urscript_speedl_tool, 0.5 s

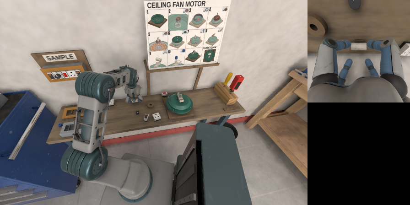R -147 640 638, -6 96 28, -82 -20 53, 66, tips 0 -42 158, 43 0 157, 0 42 158, -43 0 158. Base. Head -78 48. Camera 701, 0 74 67, 100 0 0

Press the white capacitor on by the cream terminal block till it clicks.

speedl(in_tool([0.008, -0.008, 0.064, 0.07, 0.07, 0.02]), a=5)
rq_move(156)
set_thumb([0.000, 0.004, 0.000])
set_index([-0.004, 0.000, 0.000])
set_middle([0.000, -0.001, 0.000])
set_ring([0.003, 0.000, 0.000])
set_base([0.000, 0.000, 0.000])
set_head([0.00, 0.00])
